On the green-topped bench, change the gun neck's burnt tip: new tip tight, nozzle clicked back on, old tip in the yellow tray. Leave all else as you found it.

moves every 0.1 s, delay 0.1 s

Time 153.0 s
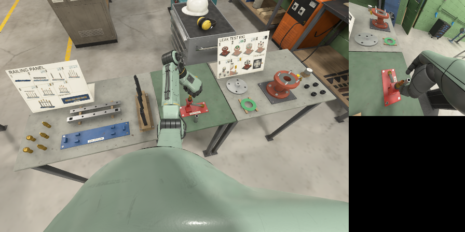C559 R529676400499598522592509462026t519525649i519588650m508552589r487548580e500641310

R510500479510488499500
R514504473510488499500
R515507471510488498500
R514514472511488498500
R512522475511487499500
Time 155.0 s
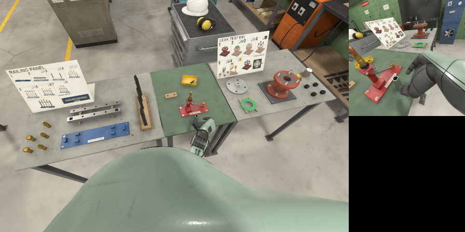C559 R544712371472571565592500540026t519525649i519588650m508552589r487548580e498664241

R493517516t500501500i500499500m499500500r500500501
R493519517t500504500i500497500r500500499
R494515514t501511498i501490498m500500497r500500497
R496510508t500499500i500500501m500500501r500500501
R498504504t500495501i499503501r500500502
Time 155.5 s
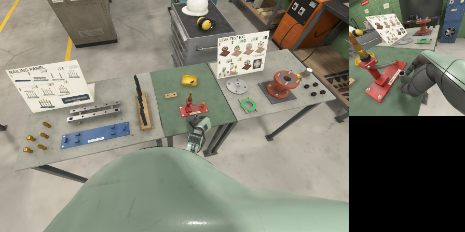C559 R540722379472571565592500540014t520533647i520581649m508552587r487548578e501664248

Rr500500502
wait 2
Rt500505500i500496500
Rt500507500i501495500
Ri501494500
Rt500505500i501494500
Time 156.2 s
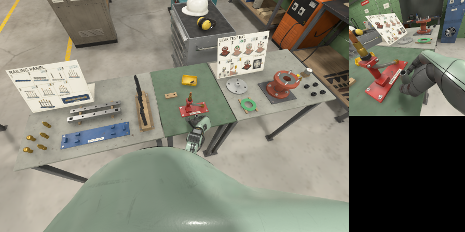C559 R540722379472571565592500540017t520531649i520583650m508552590r487548580e501664249

Rt500505500i500495500
Ri500495500
Rt500500499i500494500
Rt500504499i500496499m500500499
Rt501513497i502489497m500500497r500500497
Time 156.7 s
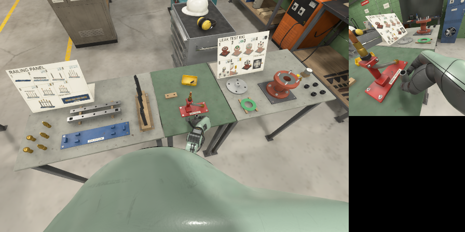C559 R540722379472571565592500540011t520534649i521577651m508552590r487548580e501664249

Rt502521494i503483494m500500496r500500496
R500495500t502522493i503481493m500500496
R500487500t502522493i503480493m500500496r500500496
R500476501m500500496
R499465501m500500496r500500497
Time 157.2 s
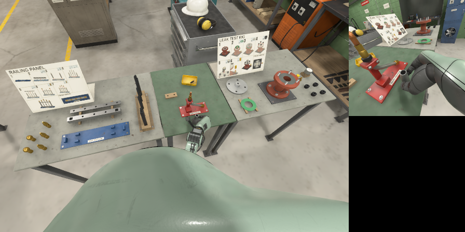C559 R540719379472571565592500540008t519537648i521576650m508552585r487548575e501664248

R498455503m500500496r500501497
R497451506
R496449508m500500496r500501497
R496447508
R496447508m500501497r500501497
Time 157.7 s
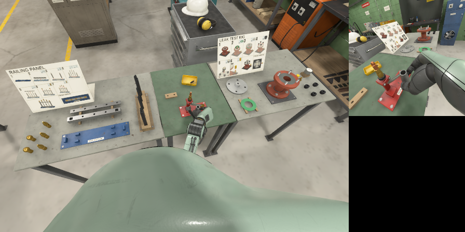C559 R539695382472571565592500539008t519537648i521576650m508552579r487550571e501664248

R496448508
R494453513
R490462520t504521494r500501499
R486475527
R484490531
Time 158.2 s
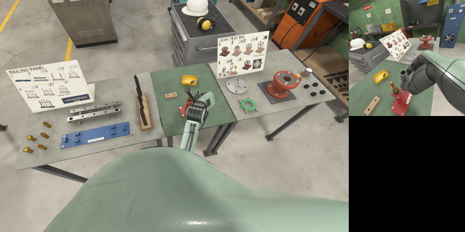C559 R535669388472571565592500539008t519537649i521576650m508553576r487551568e504663259

R485500529
R488502521
R493501512
R498500504
hold
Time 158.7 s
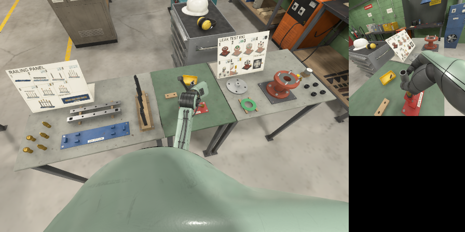C559 R528668401472571565592500540008t520537649i521576650m508553576r487551567e504661270

hold
R499504500500500499500t504531488i505470488r500500501
R498509500t506540482i507461482
R499515499500500499500t506541481i503460480
R500519499t510540482i500460479
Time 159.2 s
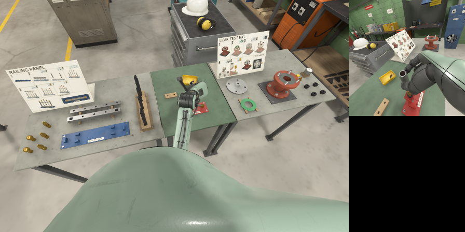C559 R528670401473571565592499540006t517539648i529575650m508553576r487551568e504661269

R499527498i505459480m500501500r500500499
R499527499
R500524501
R500519501
R500514499
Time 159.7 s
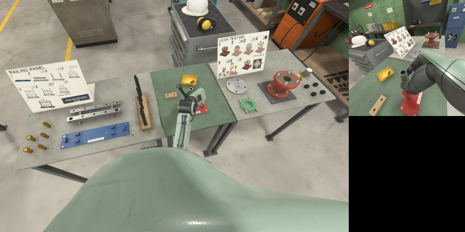C559 R528683401473571565592499540008t520538649i521576650m508554576r487551567e504662265

R500510498
R500512499
R500512501
R500512500
R499512499i507461481
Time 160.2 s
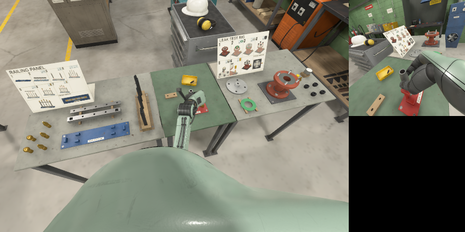C559 R528687402473571566592498540008t523538649i521575650m508554576r487551567e503662265

R499512500
R499509501
R499504500
R499501500
R499501501t502541481
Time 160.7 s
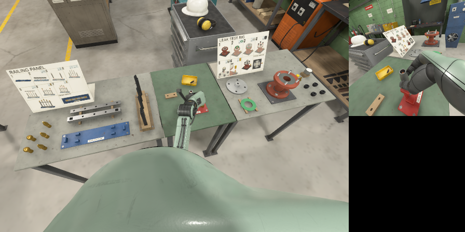C559 R528687401473571565592498540008t523538649i521575650m508554576r487551567e503662265

R499501500
hold
hold
R500500500
R500498500
hold
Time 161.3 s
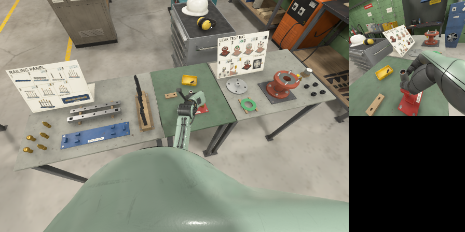C559 R528687401473571565592499540008t522538649i521575650m508554576r487551567e503662265

hold
hold
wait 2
R500497499
hold
hold
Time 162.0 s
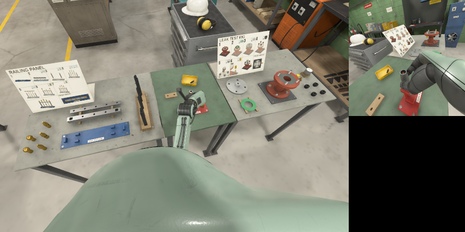C559 R528687401473572564592499539008t521538649i521576650m508554576r487551567e503662264

Rt502532487i505469487
Rt501511497i502489497
Rt500499500i497500500
Ri493501499
Rt502500500
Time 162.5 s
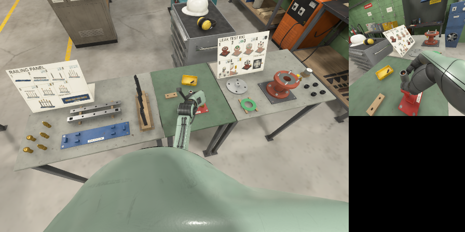C559 R528686401473571565592499540012t519535649i522577650m508554576r487551567e504662265

Rt502500500i498501500
Rt502499500i498503500
Rt501493500i498507500m500499503r500499504
R500501500t500489499i499509500m500499504r500499506
Ri499509500m500499509r500499507
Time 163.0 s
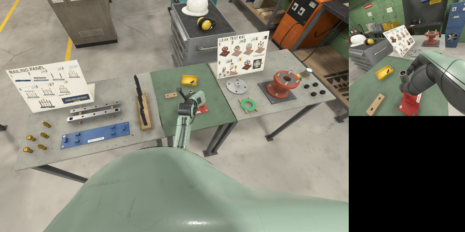C559 R528686401473571565592499540018t521530649i520583650m508554578r487551569e504662265

Rt499495500i500505500m500499505r500499507
Ri500501500m500501505r500499506
R500499499m500500503r500499504
R502495495r500499502
R504490490m500500503
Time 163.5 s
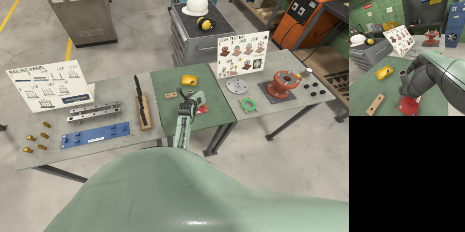C559 R528685400473571565592499540028t520523649i519589650m508553586r487549579e503662264

R506483485
R508477482m500500502
R508473479m500500502
R508470478
R509467478
